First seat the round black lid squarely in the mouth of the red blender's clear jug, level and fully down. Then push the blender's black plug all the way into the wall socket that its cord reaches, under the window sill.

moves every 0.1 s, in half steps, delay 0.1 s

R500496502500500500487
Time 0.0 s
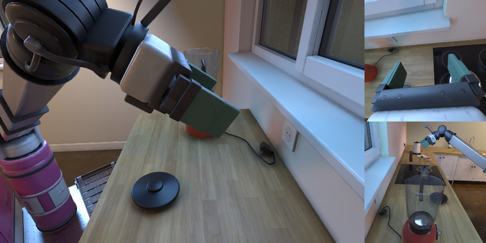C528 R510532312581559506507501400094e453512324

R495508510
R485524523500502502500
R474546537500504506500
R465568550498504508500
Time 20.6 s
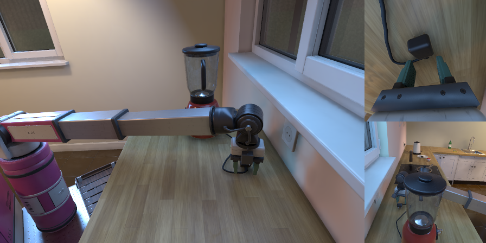C528 R545622382506598521597499476049e519576383

R500496506553500487500
R500494504551500487500
R500492504545500488500
R498494504538500490500
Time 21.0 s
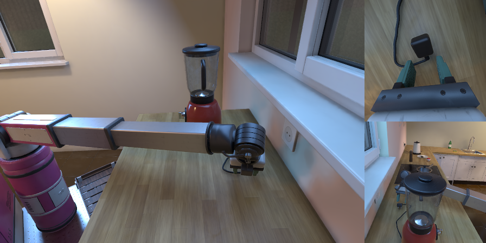C528 R545621382514585551597499475049e515582367

R500496504528500493500
R500496502518500495500
hold
R500496502502500500500
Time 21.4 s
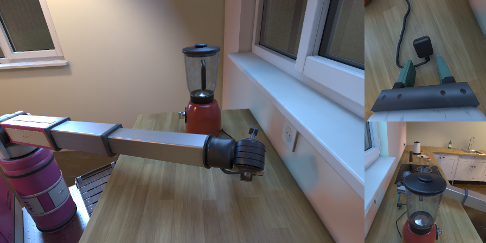C528 R545621382517576563597499475049e514586362

hold
hold
R502496508498494500512
R507494512498486502500
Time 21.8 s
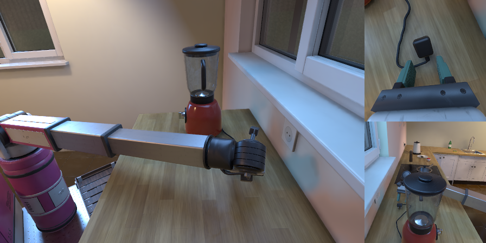C528 R545621383516576564597499477049e515585363

R509492516498482502500
R509492518498480502496
R505496526498486502500
R506502534498492500500
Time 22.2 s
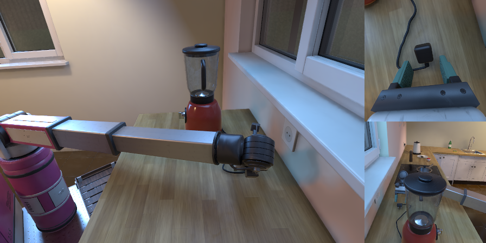C528 R547620387506577564599501490057e521584366

R504506536
R504506530
R501502518
hold
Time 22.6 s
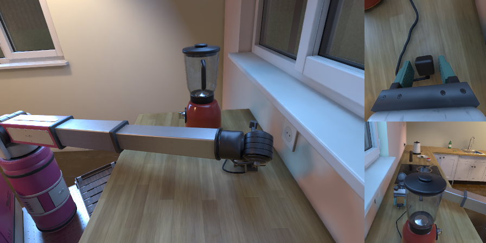C528 R548622393506577564600500491057e522586371

hold
R498496500500500500460
R498496500500500500460
R500496502500500500460
R500498502500500500460
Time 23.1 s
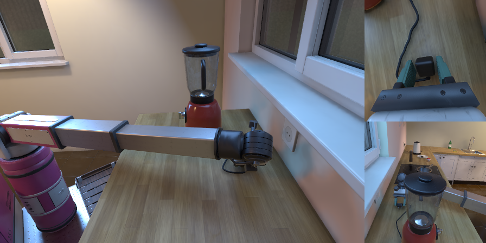C528 R548622393506577564600500491035e522586371

R500498502500500500490
R500498500500500500490
R500498502500500500490
hold
hold
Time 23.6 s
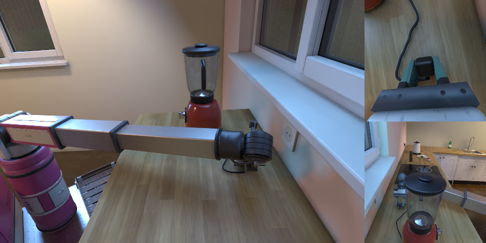C528 R548622393506577564600500491035e522586371

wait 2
R500474498500502500500
R500452494502506498500
R502446498508516492500
R506454506511524485500
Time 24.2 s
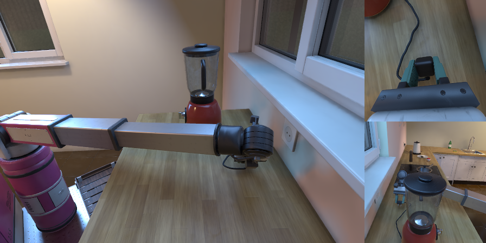C528 R548615392511575565599498485035e520580370

R511458511515532479500
R513462513519538477500
R513468511521542475500
R513474511521542475500
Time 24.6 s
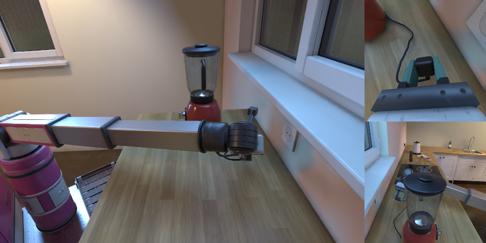C528 R551607394541562567590486458035e508579371

R512480509521542477500
R512484507519542477500
R510486507519542477500
R508486508521542475500
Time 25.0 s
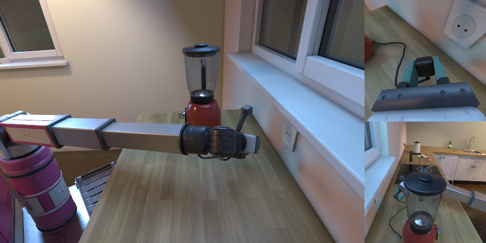C528 R554604395570543557569481430035e497585378

R508486506521542475500
R508486504521542477500
R506484502521542477500
R506484502521542477500
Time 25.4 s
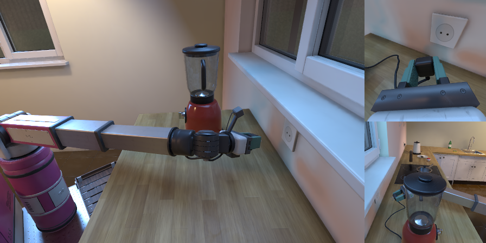C528 R556601395593518533536485408035e488592388

R504486502519540477500
R504486502519540479500
R502486498519536481500
R500488500515530485500
